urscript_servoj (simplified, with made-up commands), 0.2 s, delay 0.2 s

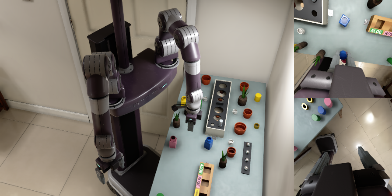R joints 42 21 22 115 0 22 -42, 300 -405 1053, 0 0 -100, 0 -100 0, 94. L joints -21 11 65 91 5 13 46, 331 77 957, 0 -2 -100, 50 -87 2, 23. Torso joints 851. Base. Camera 954 -762 2210, -53 47 -71, 70 71 -5
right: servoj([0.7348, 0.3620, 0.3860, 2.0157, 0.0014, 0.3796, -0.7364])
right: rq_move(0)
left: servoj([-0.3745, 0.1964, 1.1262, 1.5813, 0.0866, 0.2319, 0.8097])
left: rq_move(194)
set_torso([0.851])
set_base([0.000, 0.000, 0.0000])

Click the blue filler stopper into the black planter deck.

right: servoj([0.7342, 0.3616, 0.3862, 2.0162, -0.0010, 0.3787, -0.7334])
left: servoj([-0.0093, 0.1862, 1.1247, 1.6017, 0.0396, 0.2287, 0.4899])
left: rq_move(254)
set_base([0.000, 0.000, 0.0001])
